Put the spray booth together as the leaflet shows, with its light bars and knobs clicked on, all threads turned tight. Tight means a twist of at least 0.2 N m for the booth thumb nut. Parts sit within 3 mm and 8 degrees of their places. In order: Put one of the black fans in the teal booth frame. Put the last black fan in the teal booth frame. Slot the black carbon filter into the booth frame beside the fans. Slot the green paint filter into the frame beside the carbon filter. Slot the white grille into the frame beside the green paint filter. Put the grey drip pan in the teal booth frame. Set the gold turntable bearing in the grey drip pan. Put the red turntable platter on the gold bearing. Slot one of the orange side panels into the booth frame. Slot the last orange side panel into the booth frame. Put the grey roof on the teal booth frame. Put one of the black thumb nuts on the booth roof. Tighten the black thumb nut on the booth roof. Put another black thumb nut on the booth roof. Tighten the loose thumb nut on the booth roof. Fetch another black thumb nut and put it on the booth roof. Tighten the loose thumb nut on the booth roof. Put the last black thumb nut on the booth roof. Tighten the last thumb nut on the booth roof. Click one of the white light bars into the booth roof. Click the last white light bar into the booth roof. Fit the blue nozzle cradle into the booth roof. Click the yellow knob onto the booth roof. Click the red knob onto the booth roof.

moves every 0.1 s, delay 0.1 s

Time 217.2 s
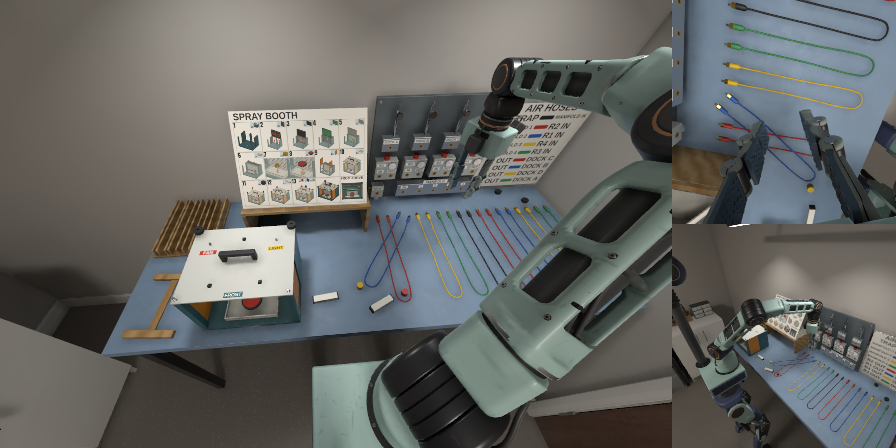C548 R589611386500600501554501416040e582525299 E495549

B503460500
B504461500
B504461500
B503461500
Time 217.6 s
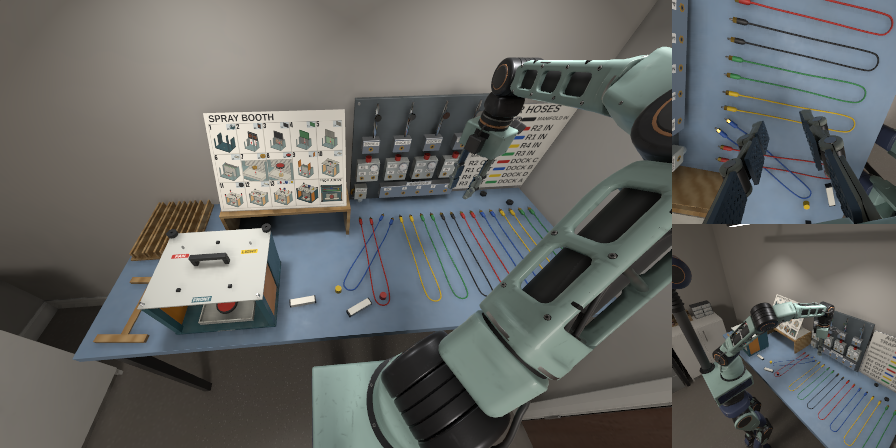C548 R589611386500600501554501416040e582525299 E495549

B503462500
B503463500
B504464500
B503464500
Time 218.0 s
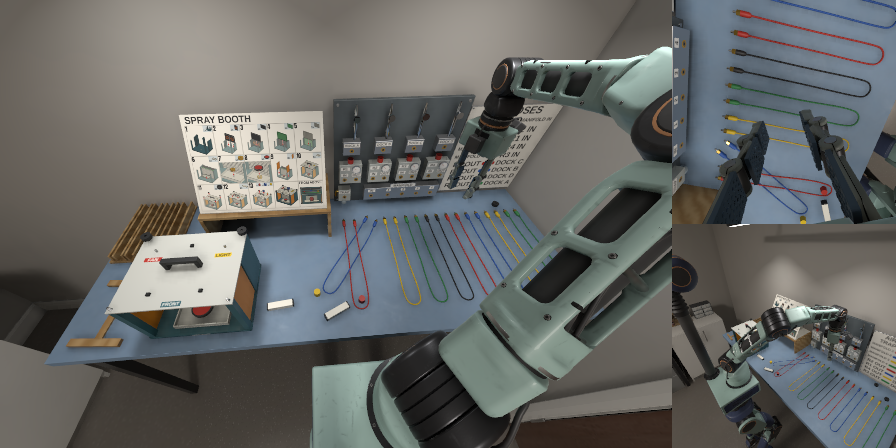C548 R589611386500600501554501416040e582525299 E495549

B503465500
B503465500
B503467499
B503468500
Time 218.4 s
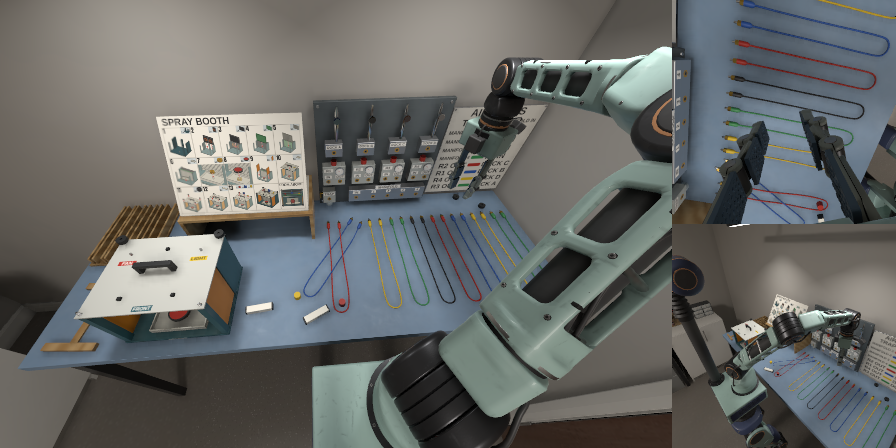C548 R589611386500600501554501416040e582525299 E495549

B503469500
B503470500
B502471500
B502472500
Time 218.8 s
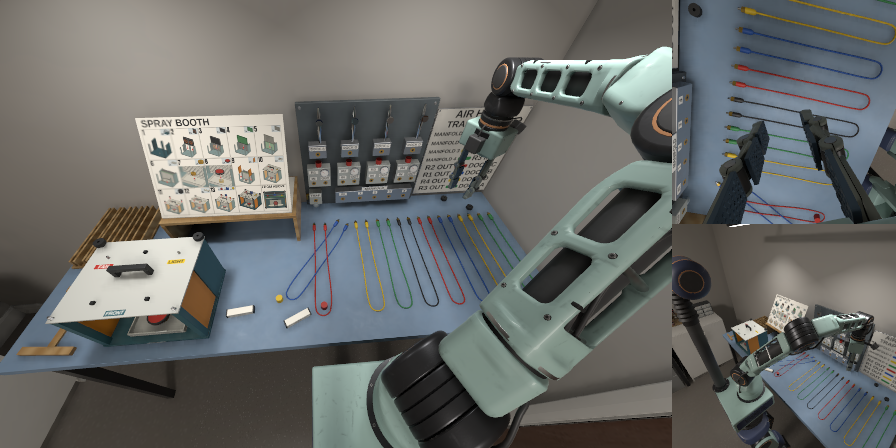C548 R589611386500600501554501416040e583525299 E495549

B502474500
B503475500
B502476500
B502477500
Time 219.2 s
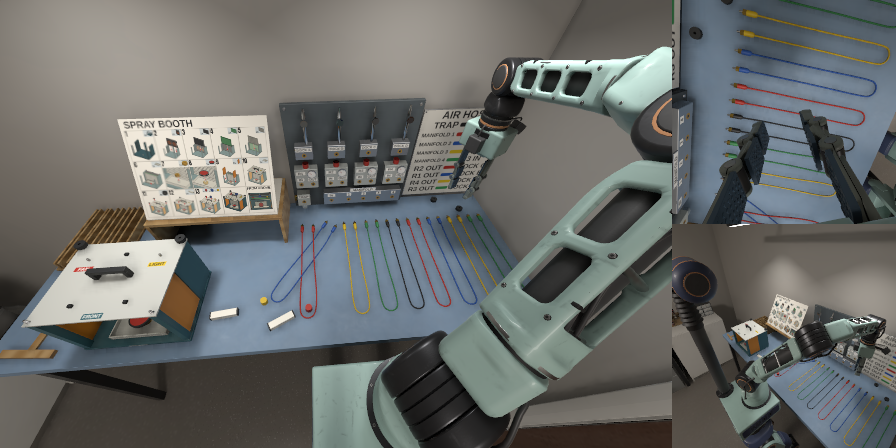C548 R589611386500600501554501416040e583525299 E495549

B502480500
B502481500
B502482500
B501483500
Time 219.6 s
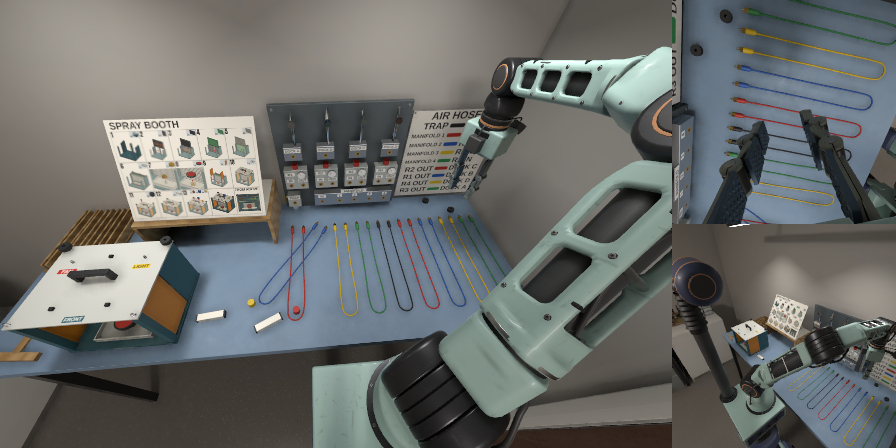C548 R589611386500600501554501416040e583525299 E495549

B501485499
B501487499
B501488500
B501489501
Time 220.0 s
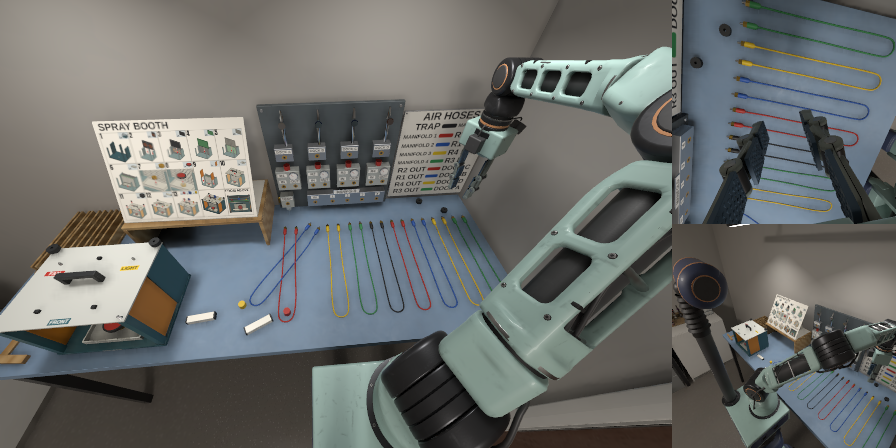C548 R589611386500600501554501416040e584525299 E495549

B501491500
B501493500
B500495500
B500497500
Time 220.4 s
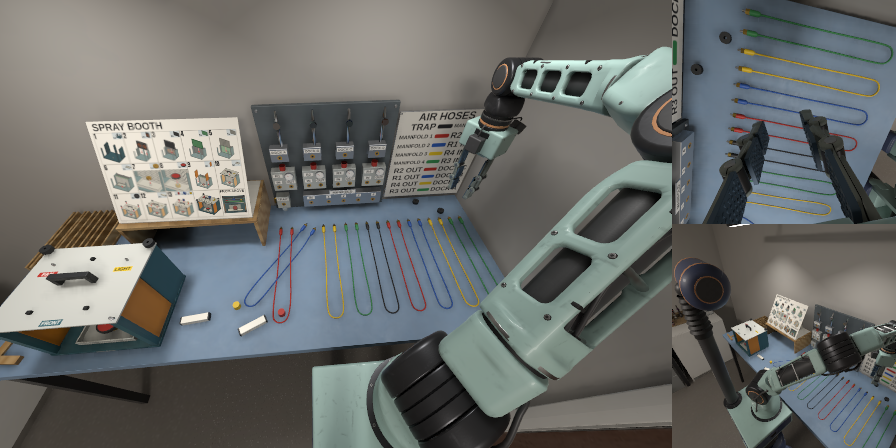C548 R589611386500600501554501416040e584525299 E495549

hold
hold
hold
hold
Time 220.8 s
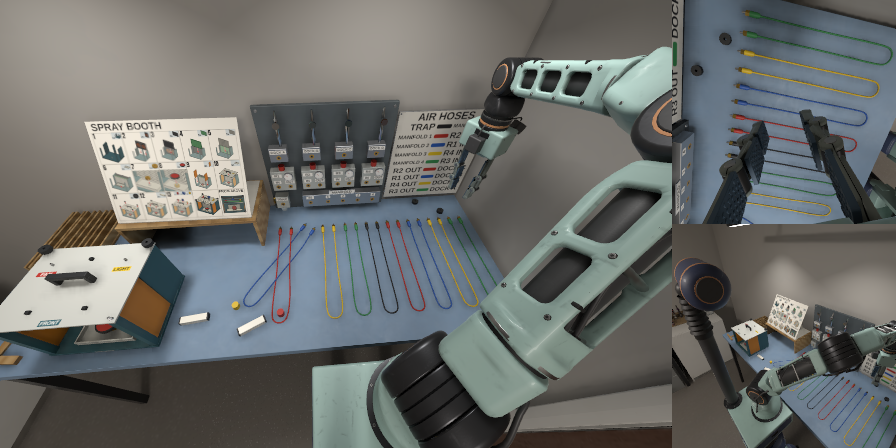C548 R589611386500600501554501416040e584525299 E495549

E501500
E516500
E542500
E567500
E575500
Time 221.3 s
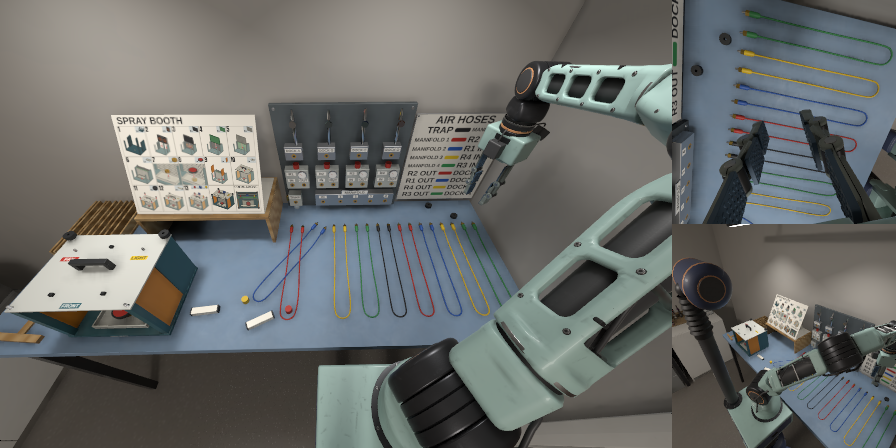C548 R604611376500600501545501411040e591525290 E501549

E559500
hold
hold
hold
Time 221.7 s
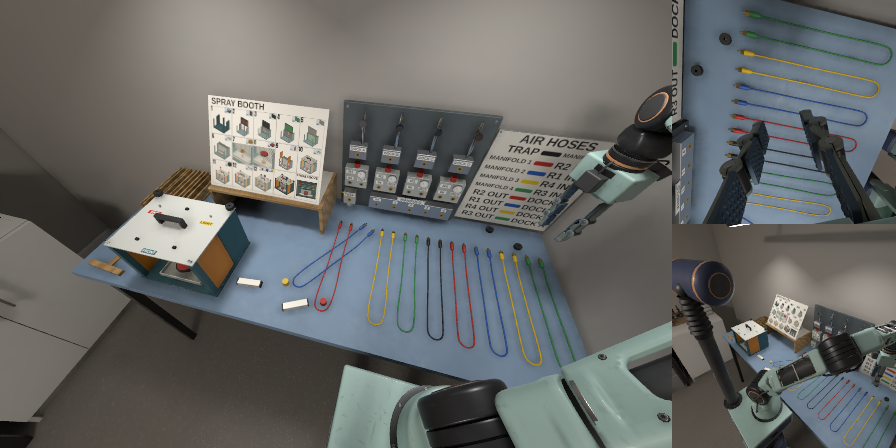C548 R636611348500600501522501403040e602525267 E515549

hold
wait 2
R501503503500499500500
R504515515501491498500
R507529529501482496500
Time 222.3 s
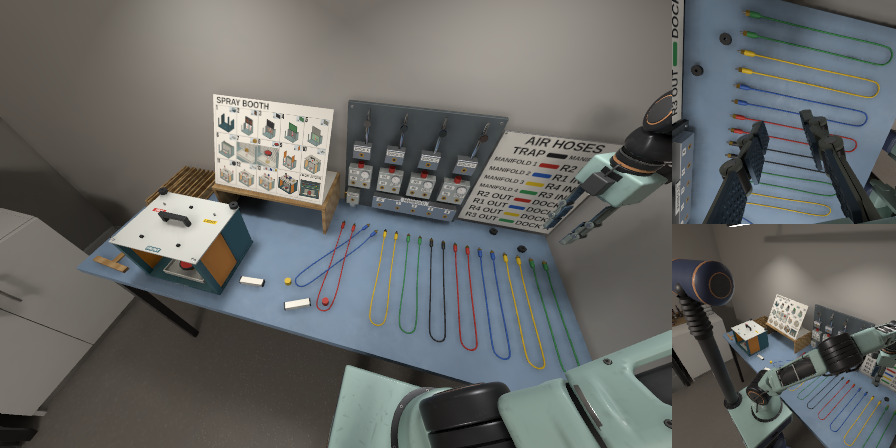C548 R637611347500600501522501402040e603526267 E515549

R509536535501479496500
R509536536502479495500
R509535535503479495500e513529522
R509536536504478495500
